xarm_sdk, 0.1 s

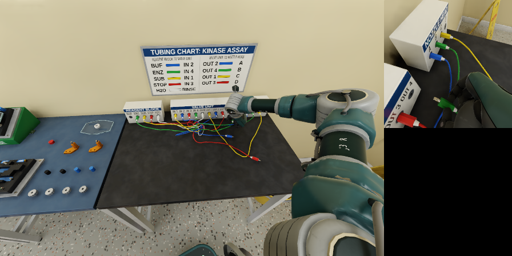R 571 -478 46, 51 10 -85, -36 -88 -32, 0, tips 18 36 105, 18 57 109, 7 45 63, -10 43 56, -22 42 51. Base. Head -24 46. Camera 126 -38 600, 63 -28 -72, -40 -91 0
arm.set_servo_cartesian([571.2, -478.2, 45.6, -159.7, -24.6, -30.9])
arm.set_gripper_position(0)
arm.move_thumb(17.9, 35.9, 105.3)
arm.move_index(18.4, 56.7, 108.5)
arm.move_middle(6.8, 44.9, 63.0)
arm.move_ring(-9.9, 43.2, 56.0)
arm.move_little(-21.9, 41.9, 50.6)
base.move(0.0, 0.0, 0.0)
head.move(-23.8, 46.0)

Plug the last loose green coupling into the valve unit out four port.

arm.set_servo_cartesian([583.2, -482.8, 33.3, -159.7, -24.7, -30.4])
arm.move_thumb(20.8, 55.3, 94.9)
arm.move_index(23.5, 35.6, 93.3)
arm.move_middle(6.8, 45.0, 63.0)
arm.move_ring(-10.1, 42.6, 55.8)
arm.move_little(-21.5, 41.9, 50.5)
